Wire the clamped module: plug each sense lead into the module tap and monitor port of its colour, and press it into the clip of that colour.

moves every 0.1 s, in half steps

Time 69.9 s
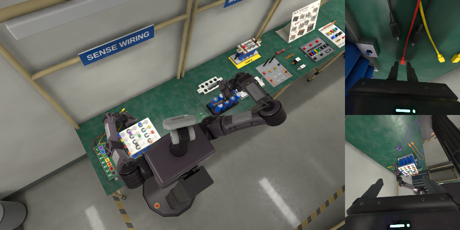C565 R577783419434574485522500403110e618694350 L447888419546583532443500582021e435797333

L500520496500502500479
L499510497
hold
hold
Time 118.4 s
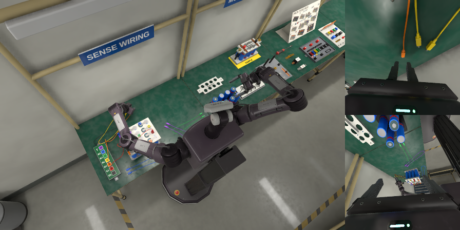C565 R621802448435574485523500403110e663714380 L441882443528583548414500551021e454801346

L499532497
L499530497
L501526498
L499520497500500500479
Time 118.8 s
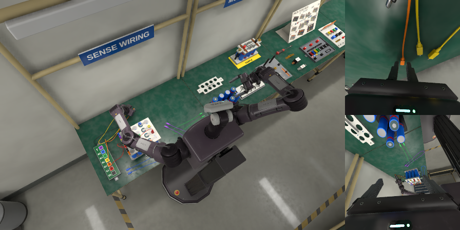C565 R621802448435574485523500403110e663714380 L441888443528583548414500551021e457802350

L500510496
hold
hold
hold
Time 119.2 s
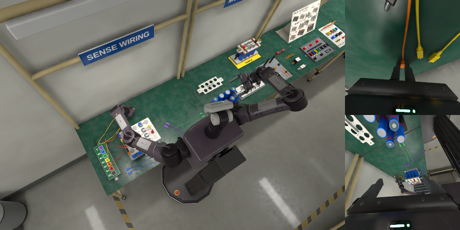C565 R621802448435574485523500403110e663714380 L441890443528583548414500551011e457802351

hold
L501494498
L501470498
L501440498
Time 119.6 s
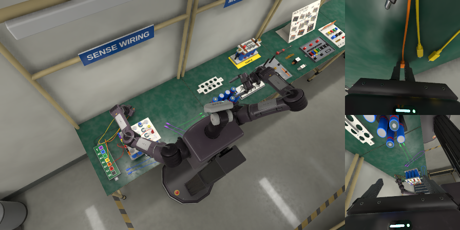C565 R621803448435574485523500403110e663714380 L441888443528583548414500551011e456802350

L500408496
L500384496
L498372492
L496372483
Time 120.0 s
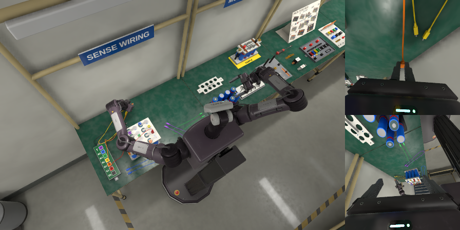C565 R621802448435574485523500403110e663714380 L441865442528583548414500551011e450796341

L490378467503498502500
L483388446505494503500
L474402422507492504500e474466407
L468416406507492507500
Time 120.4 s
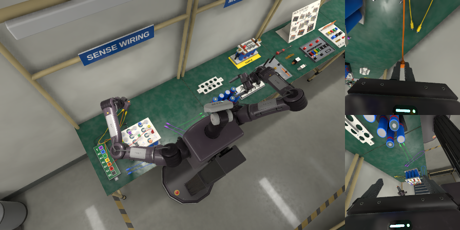C565 R621803448435574485523500403110e663714380 L437840432523582552412495547011e444789325

L465424399507492507500
L466428397507492507500
L467428400507490507500
L467428400509490508500
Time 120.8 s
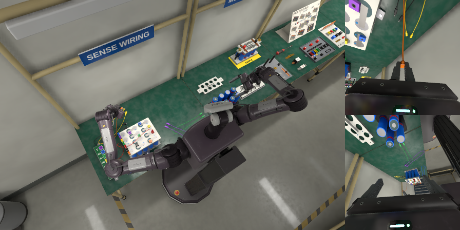C565 R621802448435574485523500403110e663714380 L429824409514580558409487540011e443779300

L466428397508492510500
L466428397508492510500
L465426399507490507500
L465426399507490507500e567414415
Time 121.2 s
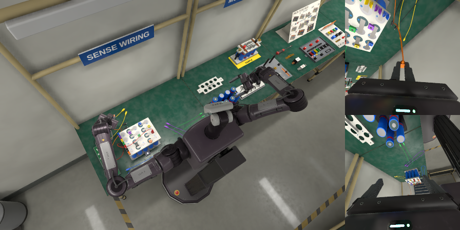C565 R621802447435574485523500403110e663714380 L421808387504577563408479532011e453760277

L466428397508490510500e576430423
L466428397508490510500
L466426397509490508500
L465428399509490508500
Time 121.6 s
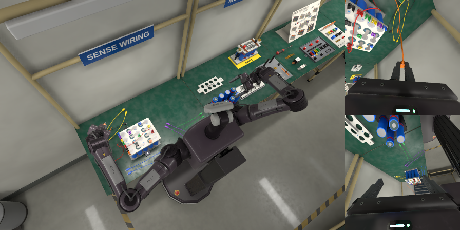C565 R621802447435574485523500403110e663714380 L414792365494573568407471524011e470748262

L464428398506490509500
L466428397506490509500
L466426397508490510500
L466426397509490508500
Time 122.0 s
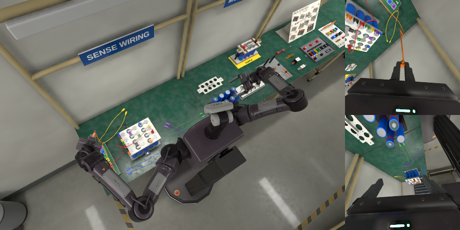C565 R621802448435574485523500403110e663714380 L406777343484568571408463514011e484743255

L466426397507490507500
L467428400506492509500
L469434408506492509500
L474442419507492507500
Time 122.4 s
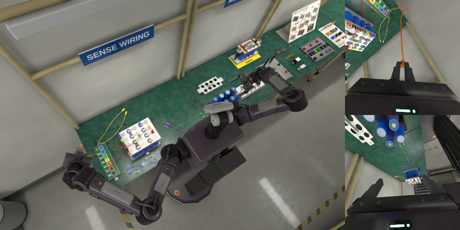C565 R621802447435574485523500403110e664714380 L399761321475563574410457506011e491738254

L480456439506494506500
L487470458502496504500
L494484480501496503500
L499494494
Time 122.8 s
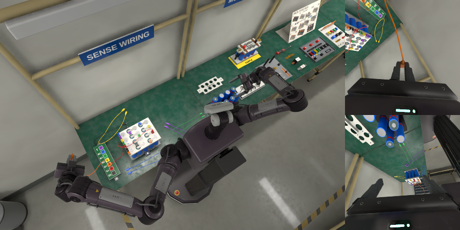C565 R621802447435574485523500403110e664714380 L395754311470560574411454502011e493735255

hold
hold
hold
hold
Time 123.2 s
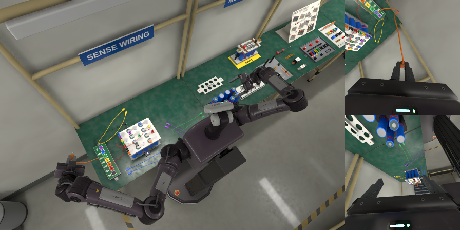C565 R621802447435574485523500403110e664714380 L395754311470560574411454501011e493735254

L503500502
hold
hold
hold
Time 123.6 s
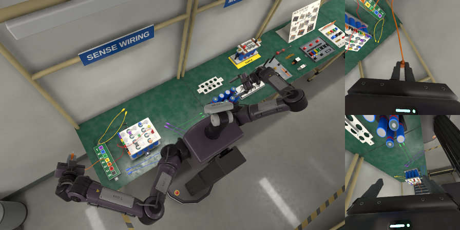C565 R621802447435574485523500403110e664714380 L395754312470560574411454501011e493735254

hold
R503496499 L501500498
R503488499e500488500 Le499494497
R501480498e502478501 L503500499e502490494
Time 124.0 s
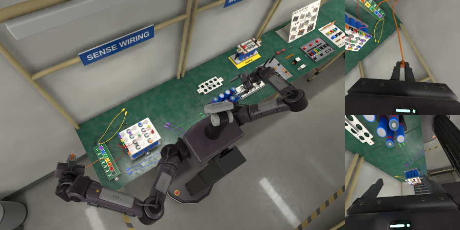C565 R621802447435574485523500403110e663714380 L395755312470560574411454501011e493735254

R501474498e501472503 Le503486492
R501470498e499468502 Le503484492
R502464501e499464502 Le501482491
R502462501e502462501 Le501482491
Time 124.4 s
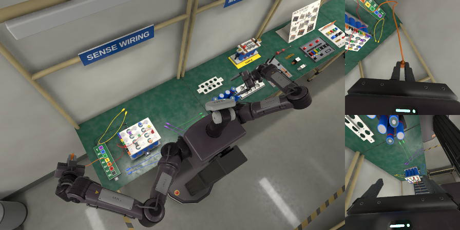C565 R621794447435574485523500403110e663706380 L395755312470560574411454501011e494731252

R503462499e502462501 Le500480493
R501464498e500462500 Le502480494
R501466498e500466500 Le502480494
R503472499e500472500 L501498498e500482496
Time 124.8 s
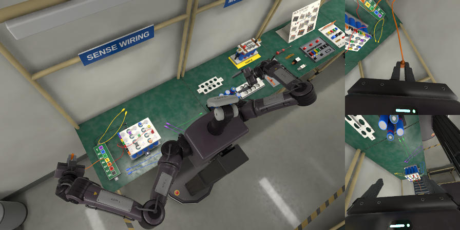C565 R621786447435574485523500403110e664698380 L395755312470560574411454501011e494727251

R502478501e500478500 Le499486497
R502484501e500486500 L503496499
Re500492500
L503498499
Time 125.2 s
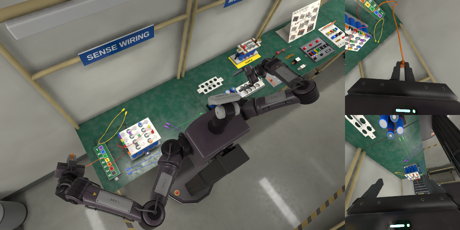C565 R621783448435574485523500403110e664695380 L395754312470560574411454501011e494725250

hold
hold
hold
hold
L502498501
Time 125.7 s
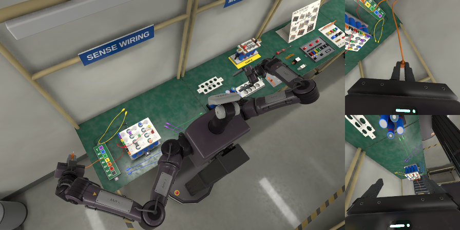C565 R621783448435574485523500403110e664695380 L395754312470560574411454501011e494725250

L501498503 B499500501
L501498506500502500500
L500498507 B499500502
L499498509 B498501503
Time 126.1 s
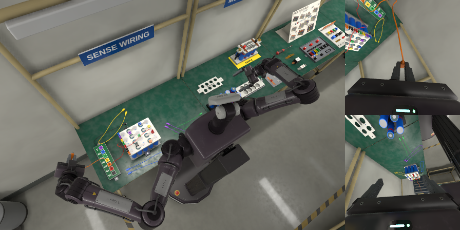C565 R621783447435574485523500403110e664695380 L395754312470560574411454502011e494725250

L498498511 B498501503
L500498512500502500500 B498500503
L499500513 B497500504
L499498516500502500500 B496501505
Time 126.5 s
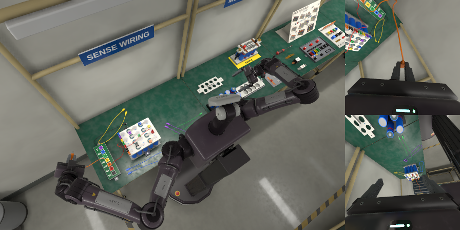C565 R620783447435574484524500403110e663695380 L395755312470560574411454502011e493725249

L499496516 B497501505
L498498518502502501500 B497500505
L496500521 B496500505
L496498524500502500500 B495501506
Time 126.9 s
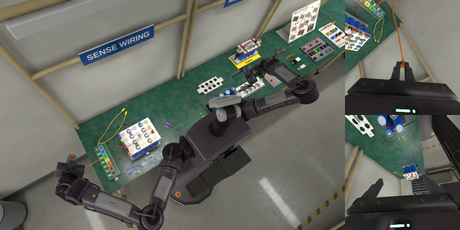C565 R619783446435574483526500403110e663695380 L395754312470560574411454501011e493726246

L498498525500504500500 B495501507
L496498524 B496501507
L495498526500502500500 B495501507
L496498528500504500500 B495501508
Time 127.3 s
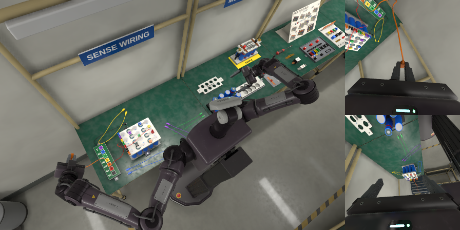C565 R617783445436574481528500404110e663695380 L395754312470560574411454502011e492726244

L495500530 B494501508
L496496528500502500500 B494501508
L497498531500504500500 B494501508
L495498530499504502500 B494501509
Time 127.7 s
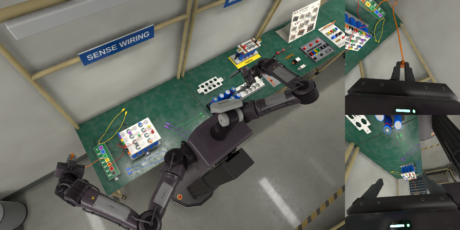C565 R616783444436574480530500405110e663695380 L395754312471560574411454502011e491726241

L494498534499504502500 B494501510
L494498534500504500500 B494501510
L493498536502504501500 B493501510
L493498536502504501500 B493501510
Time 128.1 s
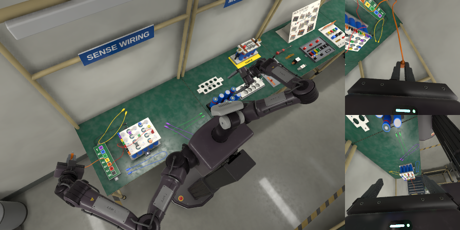C565 R613783443437574478533500406110e663695380 L395755312470560574411454502011e490726239

L496496536 B493501510
L496498536500504500500 B493501510
L494498539500504500500 B493501510
L494498539500504500500 B493501510
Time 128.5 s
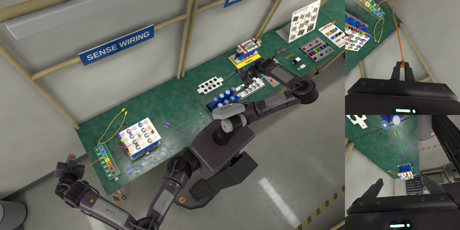C565 R611783441437574476536500407110e663695380 L395754312470560574411454502011e489727236

L494498539500504500500 B493501510
L494498539500504500500 B493501511
L494496539500504500500 B492501511
L495496537502504501500 B492501511
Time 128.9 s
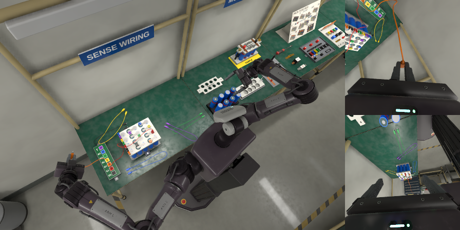C565 R609783440438574474539500408110e663695380 L395754312470560574411454502011e487728234

L495498537502504501500 B493501511
L494498539500504500500 B493501511
L493500541500504500500 B493501510
L494498539499504502500 B493501510
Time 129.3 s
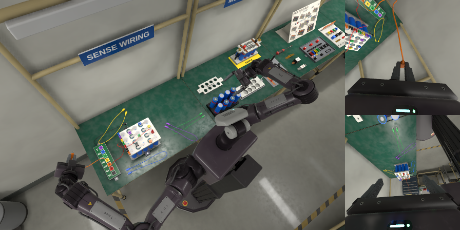C565 R607783438439574472542500409110e663695380 L395755312470560574411454502011e486730232

L495496537499504502500 B493501510
L495496537500504500500 B492502511
L495498537500504500500 B493502510
L494498534502504501500 B493501510
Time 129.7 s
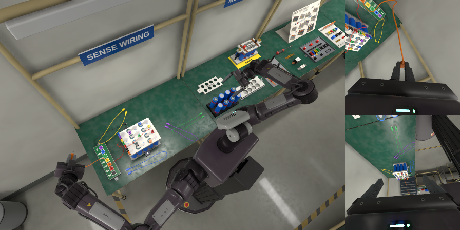C565 R605783435440574470545500411110e662695380 L395754312470560574411454502011e484731231

L493498533502504501500 B493501510
L496498536500504500500 B493501510
L497498534500504500500 B494501509
L497496534502504501500 B494501509
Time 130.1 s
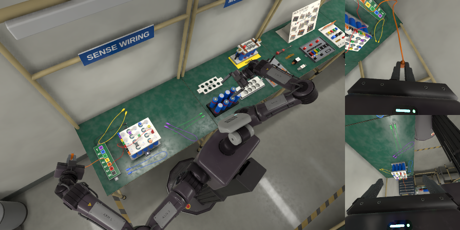C565 R603783434441574468548500412110e662695380 L395754312470560574411454502011e485727229

L495496533 B494501509
L495498530500504500500 B494501508
L496498528 B494501508
L496498528500502500500 B495501508
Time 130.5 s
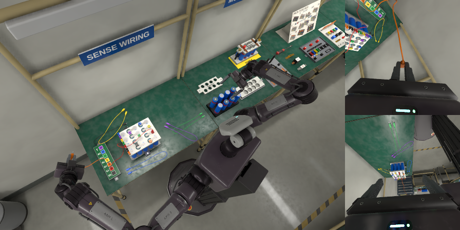C565 R602783432442574467550500413110e662695380 L395754312470560574411454502011e487723229

L497498527502502501500 B495500508
L498498525502504501500 B495500507
L498498525 B495501506
L498496522499502502500 B496501506
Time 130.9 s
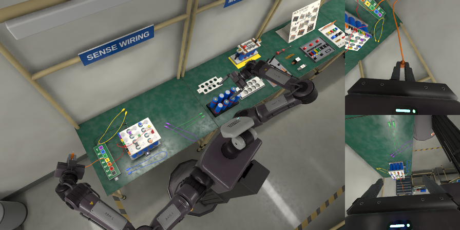C565 R601783431442574465552500414110e662695380 L395754312470560575411454501011e488720228

L497498519499502502500 B496501506
L498498518500502500500 B496500506
L498498518500502500500 B497500505
L501496517500502500500 B497501505
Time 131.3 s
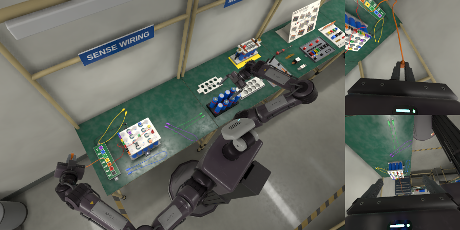C565 R600783430443574464553500415110e662695380 L395754312470560574411454502011e489718229

R503500499 L500498514500502500500 B497501504
L500498512 B497500503
L502498508 B498500503
L502498508500502500500 B498501503
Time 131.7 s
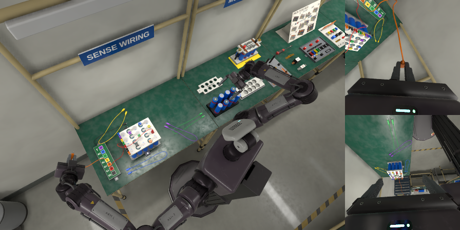C565 R599783429444574464554500416110e662695380 L395754312470560574411454502011e489717229

L500498507 B499500502
L500500504 B499500501
L502498504 B499500501
hold
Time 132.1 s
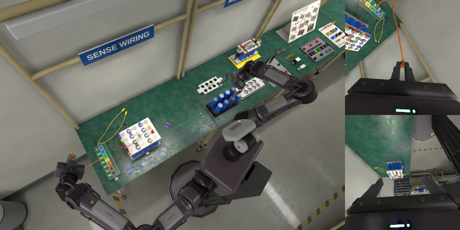C565 R599783429444574464554500416110e662695379 L395755312470560574411454502011e489717229

hold
L503498499
hold
hold
